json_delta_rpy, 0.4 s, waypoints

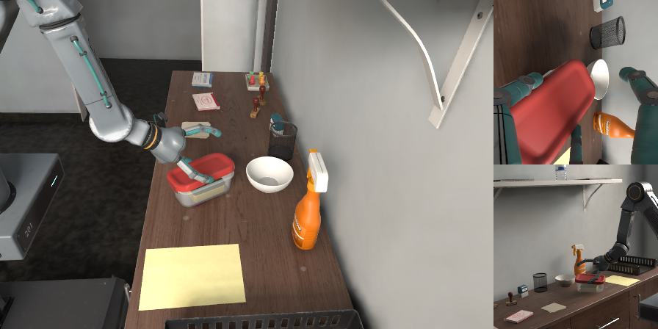R 580 94 102, 73 30 -62, 67 -51 54, 116, tips 0 -59 146, 64 37 147, -56 33 146. Camera 597 -636 657, 10 78 -61, 99 -9 6

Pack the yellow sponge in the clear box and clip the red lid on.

{"arm": {"position": {"x": 9.1, "y": -2.4, "z": -4.6}, "rotation": {"roll": 2.6, "pitch": 3.1, "yaw": 0.1}, "grip": 0.71, "thumb": {"thumb_x": 0.0, "thumb_y": 13.1, "thumb_z": -0.7}, "index": {"index_x": 0.0, "index_y": -0.1, "index_z": 0.1}, "middle": {"middle_x": 13.1, "middle_y": -16.8, "middle_z": 0.1}}}
